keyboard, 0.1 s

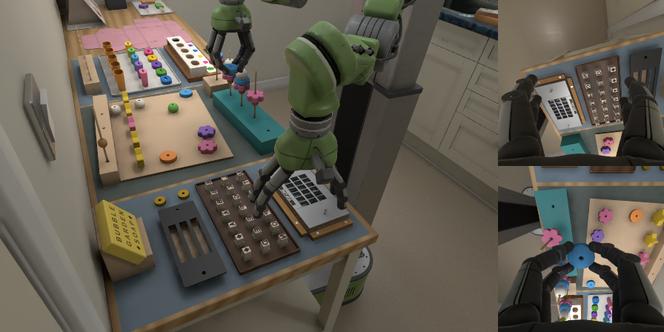R -39 365 843, -2 100 -3, -90 -3 -44, 20, tips 19 -17 146, 18 19 146, -18 20 146, -18 -19 146. L 95 429 431, 0 100 0, -99 0 -16, 126, tips 18 74 147, 18 -74 147, -18 -74 147, -18 74 147. Base. Camera 576, 1 64 77, 100 -2 0

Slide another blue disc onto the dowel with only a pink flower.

R> d17 w7 q1 x15
